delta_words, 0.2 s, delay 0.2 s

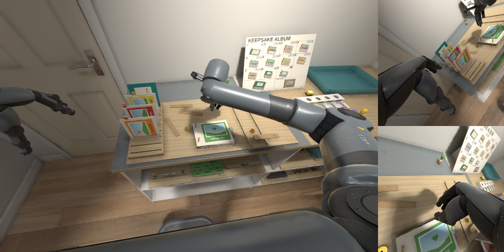R 120 463 478, -12 98 -13, 65 18 74, 15, tips 17 31 124, 25 63 125, 6 62 125, -13 40 67. L -336 266 203, -1 100 0, -21 0 -98, 96, tips 17 13 122, 29 -106 123, 6 -107 125, -18 -107 121. Base. Head -8 52. Camera 573, 0 79 62, 100 0 0

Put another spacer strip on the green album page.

R left 68 down 21 away 47 tipaway 8 ccw 22 tipright 6 open 1t500499500i500500500m500500500r500500499 L right 0 tipaway 0t500500500i500500500m500500500r500500500 B500500500
